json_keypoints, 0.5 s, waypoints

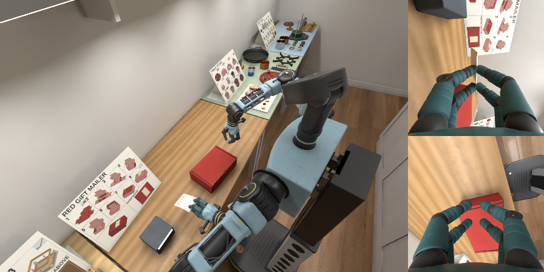R 438 -149 176, 9 0 -100, -96 25 -9, 13, tips 19 -15 131, 19 14 131, -19 15 131, -19 -15 131. L 342 274 151, 95 9 -29, 29 2 96, 0, tips 19 7 130, 19 -5 130, -19 -6 130, -19 6 131. Base. Camera -12 517 1059, 48 -49 -73, -76 -65 -7
{"right": {"points": [427.4, -149.2, 295.4, 454.0, -153.3, 177.3, 422.3, -145.2, 174.5], "thumb": [18.5, -14.7, 131.1], "index": [18.6, 14.4, 130.7], "middle": [-18.6, 14.5, 131.0], "ring": [-18.6, -15.0, 131.0]}, "left": {"points": [227.7, 263.4, 185.4, 345.0, 274.0, 160.3, 339.3, 273.6, 141.1], "thumb": [18.7, 6.7, 130.0], "index": [18.6, -4.8, 130.3], "middle": [-18.6, -5.6, 130.2], "ring": [-18.6, 5.9, 130.7]}, "base": [0.0, 0.0, 0.000]}

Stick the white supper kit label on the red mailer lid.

{"right": {"points": [427.6, -149.5, 295.2, 454.4, -153.6, 177.1, 422.2, -145.3, 174.3], "thumb": [18.5, -14.9, 131.2], "index": [18.6, 14.8, 130.9], "middle": [-18.6, 14.9, 131.1], "ring": [-18.6, -15.4, 131.2]}, "left": {"points": [253.8, 134.1, 189.3, 370.6, 140.0, 160.6, 364.3, 139.7, 141.7], "thumb": [18.7, -1.5, 126.1], "index": [18.6, 9.3, 123.2], "middle": [-18.6, 8.7, 123.0], "ring": [-18.6, -9.9, 122.5]}, "base": [-0.1, 0.0, 0.000]}
